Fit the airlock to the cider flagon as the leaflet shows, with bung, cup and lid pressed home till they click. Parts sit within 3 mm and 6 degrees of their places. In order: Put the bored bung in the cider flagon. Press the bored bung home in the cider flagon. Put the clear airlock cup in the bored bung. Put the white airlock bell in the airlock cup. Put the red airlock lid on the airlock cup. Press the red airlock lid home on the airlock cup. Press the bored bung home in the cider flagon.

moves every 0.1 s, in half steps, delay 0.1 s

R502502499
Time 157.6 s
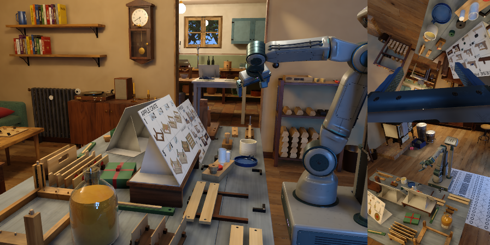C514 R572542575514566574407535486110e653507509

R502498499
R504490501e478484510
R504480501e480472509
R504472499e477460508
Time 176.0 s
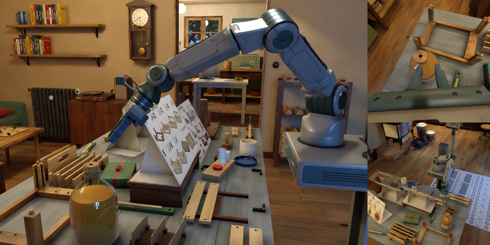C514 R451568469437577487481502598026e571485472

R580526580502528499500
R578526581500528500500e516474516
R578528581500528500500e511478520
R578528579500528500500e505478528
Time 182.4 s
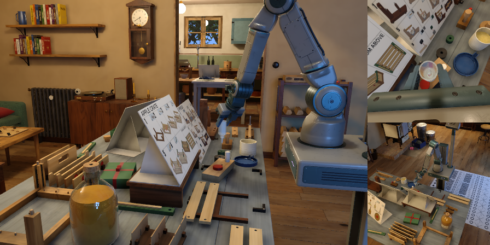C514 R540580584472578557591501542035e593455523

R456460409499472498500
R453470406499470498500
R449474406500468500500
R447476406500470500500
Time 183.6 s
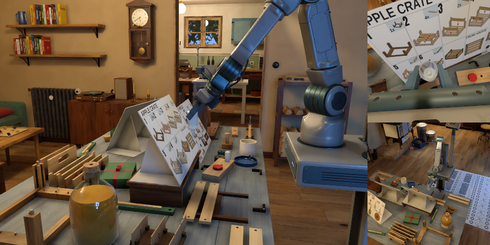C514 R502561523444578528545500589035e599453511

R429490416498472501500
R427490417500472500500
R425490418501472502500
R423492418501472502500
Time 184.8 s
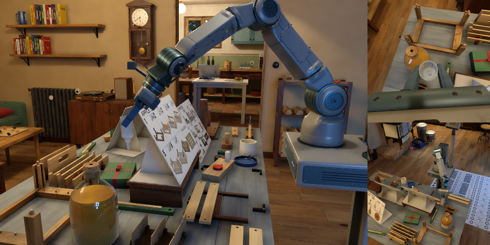C514 R450555469438578490485501599035e560477513

R424502431498476501500
R433506440498478501500e418622494
R458518464501486502500e439602495
R483528489501494502500
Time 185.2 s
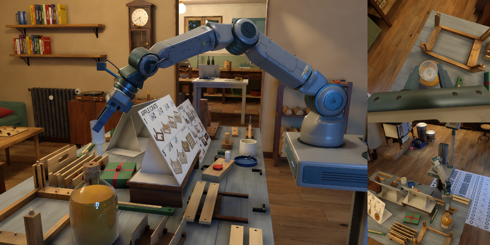C514 R434556455441578479469501595035e546497512

R499518496
hold
hold
R506502500
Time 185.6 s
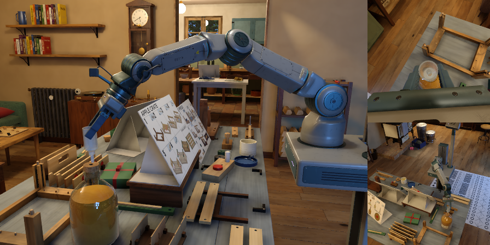C514 R432559455441578479467501595036e545499512

hold
R503498501499500503500
R499496503496500506500
R501498502
R504504501
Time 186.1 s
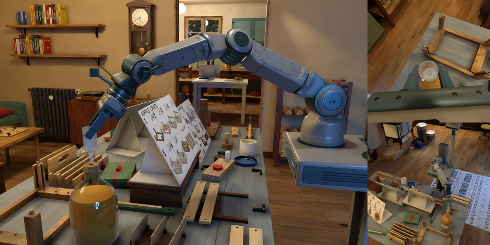C514 R432559455439576477467502595037e545498513

R506510498
R504516499
R504520501
R506524500
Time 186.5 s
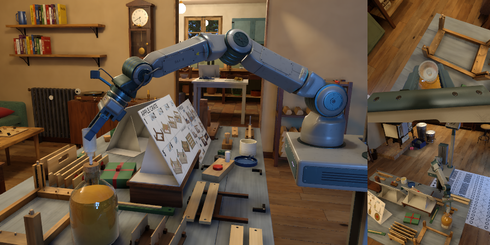C514 R432562455439576477467502594037e545499513

R506524500
R506522498
R504518499
R504516501
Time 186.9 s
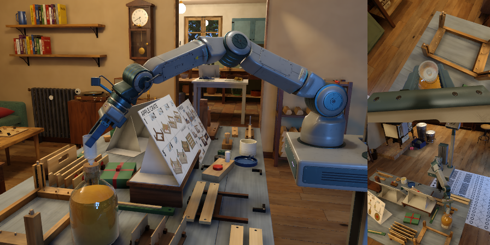C514 R432566455439576477467502594037e544501513

R504518501501500497500
R504526501
R504534501502500495500
R504540499
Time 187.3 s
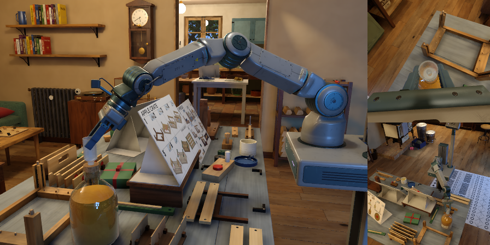C514 R432567455439576477467502594037e543501512

R504542499
hold
hold
R504530501
R504518501501500497500
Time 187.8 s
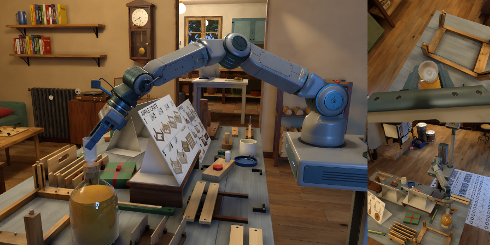C514 R432567455439576477467502594037e543502512

R504514501
R504512501501500497523
R504510501
R504508499500500500500
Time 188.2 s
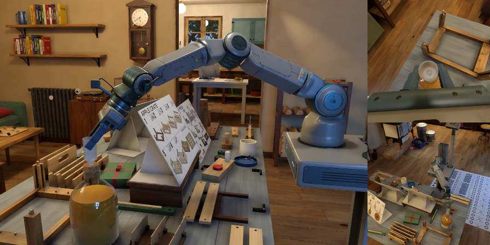C514 R432568455440576478467502594057e543502513

R506498498
R509496501
R516486505
R529470509
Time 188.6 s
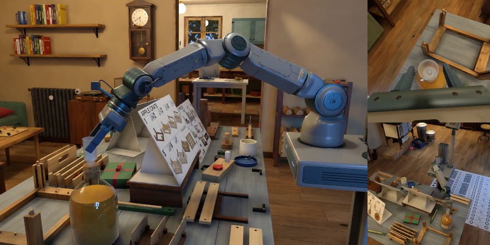C514 R432568455439576477467502594060e544500513

R549448519500502500500
R566438532500506500500e540434524
R574452551500512500500e551426520
R578474568500520500500
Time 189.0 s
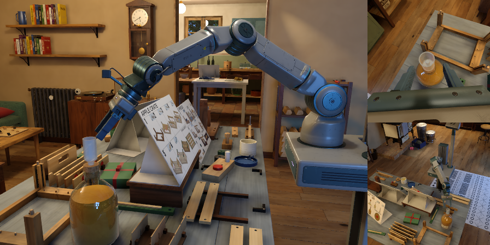C514 R443557461438576479470502595060e555483518

R575498582500528500500
R572514587502530499500
R570522588502530499500
R570524588500532500500e539470478
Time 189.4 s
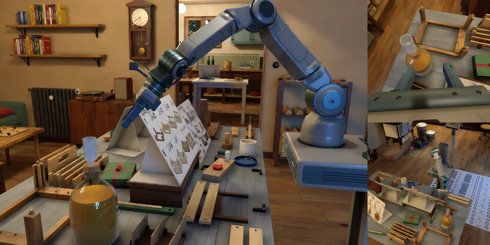C514 R458557479436576492489502599060e570468517

R572526587500532500500
R571526585502530499500
R570528588502532499500
R572528587503532501500
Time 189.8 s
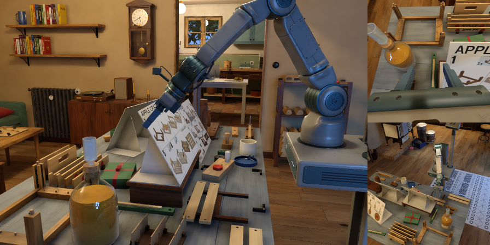C514 R473562498436576506512502599060e581461512

R574530587503530501500
R572532587502530499500e504498488
R570532588500532500500
R571534585501532502488
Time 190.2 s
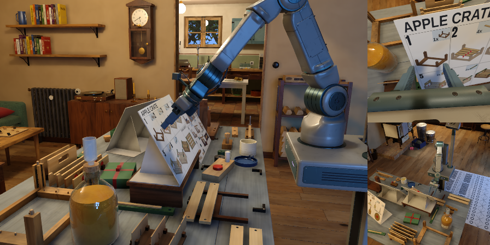C514 R487568517439576521535502594060e587458509

R573534585501530502500
R573536585500530500500
R571538585500530500500
R572538585500530500500
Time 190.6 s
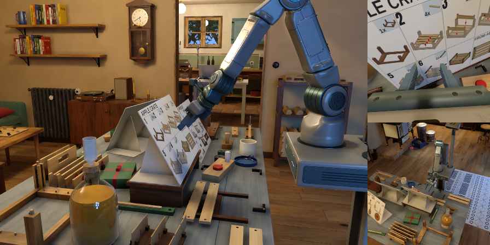C514 R502575536445576535555502583048e588457513

R573538585500530500500
R573538583502530499500
R572538581502530499500
R570540582500530500500
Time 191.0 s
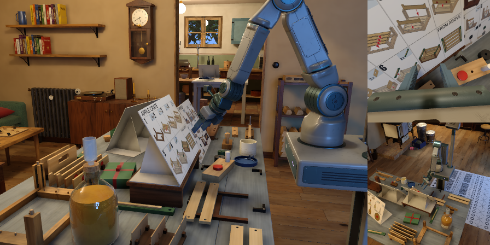C514 R517583554454576546572502569048e584459519

R573540583500530500500
R573542583500528500500
R572542581500528500500
R571542579500530500500
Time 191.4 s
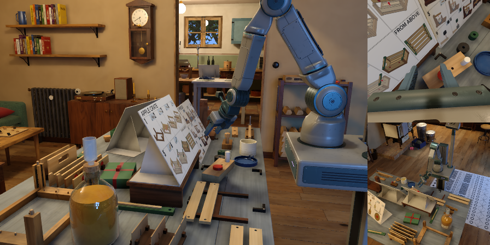C514 R532592573465576555586502552048e577463528

R571542579502530499500e458538557
R571544579502528499500e460540562
R565546573500526500500
R557546561500522500500
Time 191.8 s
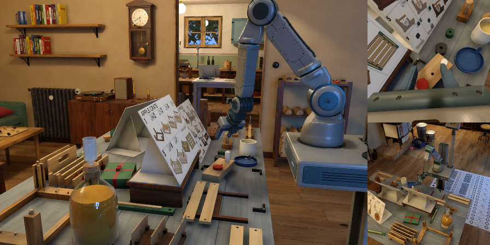C514 R547601590478576561595501532048e571470541

R536542536500514500500
R516538516
R505522502
R504508499
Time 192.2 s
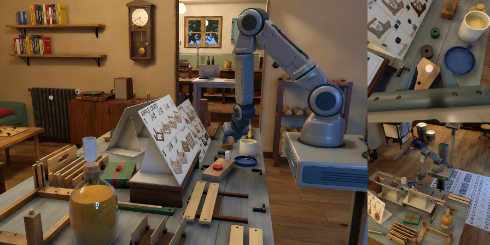C514 R553610597484576563597501523048e566477548

hold
hold
R501514508
R499528515
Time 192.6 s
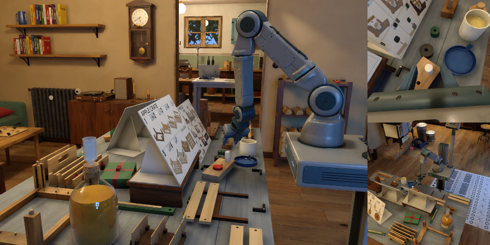C514 R552610597484576563597501523048e565478549

R496542520
R497550522
R499544515
R502530506502500499500
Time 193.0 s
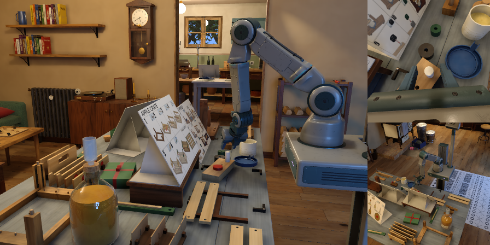C514 R551619602484576563597501523048e560487555

R504516499
hold
hold
hold
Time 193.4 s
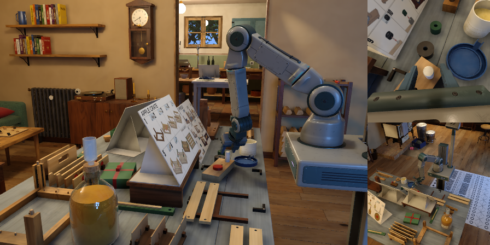C514 R551622602484576563597501523048e559489556

R502500499500500500470
hold
hold
hold
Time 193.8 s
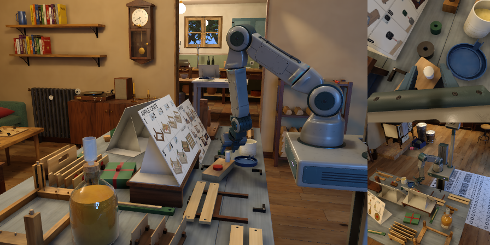C514 R551622602484576563597501523042e559489555

hold
hold
R504492501
R504474499500500500492
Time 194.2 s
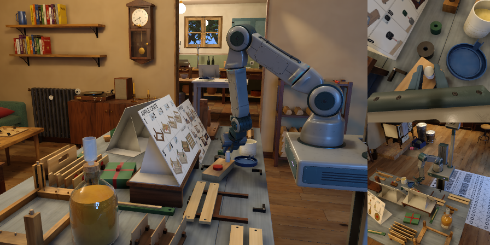C514 R551621602484576563597501523023e559488555

R497450491500498500500
R488428477500494500500
R472424457500486500500
R458436434500480500500
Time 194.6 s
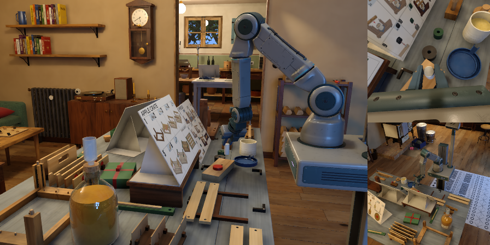C514 R548607596481576562596501529023e567475545

R448448423500476500500
R445454419500474500500
R445456419500472500500
R443456420500472500500
